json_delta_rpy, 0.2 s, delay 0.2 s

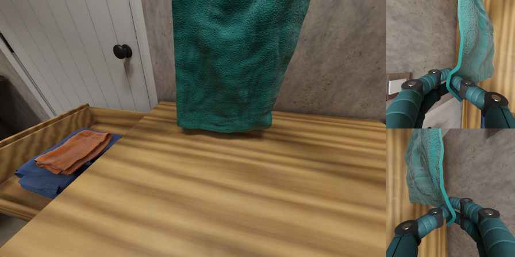R 516 -159 1241, 56 25 -79, 82 -9 56, 0, tips 0 -8 145, 12 4 147, -12 3 147. L 537 62 1241, 50 -36 -79, -82 9 -56, 0, tips 0 10 146, 12 -4 148, -12 -4 148. Base. Head 6 34. Camera 196 9 1060, 82 8 -56, 10 -99 0

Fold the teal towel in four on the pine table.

{"right": {"position": {"x": 5.7, "y": -0.9, "z": -12.3}, "rotation": {"roll": 0.3, "pitch": 1.0, "yaw": 0.1}}, "left": {"position": {"x": 7.4, "y": -0.4, "z": -12.4}, "rotation": {"roll": 0.2, "pitch": 0.9, "yaw": 0.0}}}
